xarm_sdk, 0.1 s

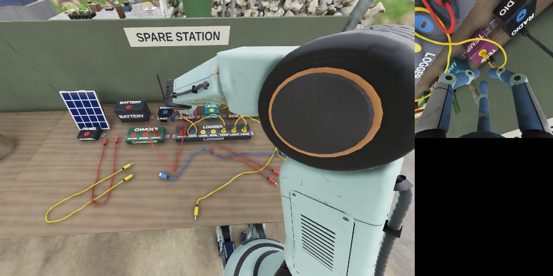R 562 268 145, 68 -1 -74, 71 28 65, 21, tips 0 -18 147, 16 9 147, -16 9 147. Base. Head -3 54. Camera 57 206 582, 58 -3 -81, -5 -100 0
arm.set_servo_cartesian([561.9, 268.4, 144.7, 138.6, 11.5, 101.6])
arm.set_gripper_position(125)
arm.move_thumb(0.0, -18.1, 146.6)
arm.move_index(16.2, 9.2, 147.0)
arm.move_middle(-16.2, 9.3, 147.0)
base.move(0.0, 0.0, 0.0)
head.move(-2.9, 54.4)

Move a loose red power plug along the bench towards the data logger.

arm.set_servo_cartesian([536.2, 246.2, 162.3, 146.1, 22.4, 107.7])
arm.set_gripper_position(121)
arm.move_index(15.3, 8.9, 146.7)
arm.move_middle(-15.8, 8.9, 147.0)
head.move(-3.0, 54.3)
